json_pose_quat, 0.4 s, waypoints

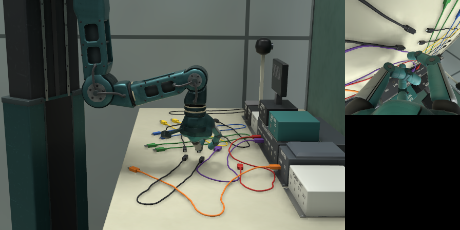R 309 206 48, -13 63 -77, -16 75 64, 32, tips 0 30 107, 19 11 152, -19 11 152. Base. Camera 953 -1044 480, -50 83 -23, 86 52 1
{"arm": {"position": [0.309, 0.206, 0.048], "rotation": [0.035, 0.100, -0.935, -0.339], "gripper": 0.032, "thumb": [0.000, 0.030, 0.107], "index": [0.019, 0.011, 0.152], "middle": [-0.019, 0.011, 0.152]}, "base": [0.000, 0.000, 0.000]}

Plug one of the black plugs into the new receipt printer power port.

{"arm": {"position": [0.301, 0.206, 0.044], "rotation": [0.044, 0.124, -0.932, -0.338], "thumb": [0.000, 0.029, 0.106], "middle": [-0.020, 0.012, 0.151]}}
